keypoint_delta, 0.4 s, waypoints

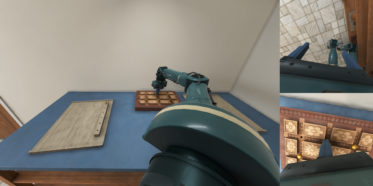R 146 410 720, -8 98 20, 93 0 37, 0. L -379 325 -178, -1 100 0, 54 0 84, 110. Base. Head -57 30. Camera 473, 0 50 87, 100 0 0

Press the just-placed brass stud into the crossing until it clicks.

R489482499469500485536499512 L499499502502500500502501499 B500500500 E501500
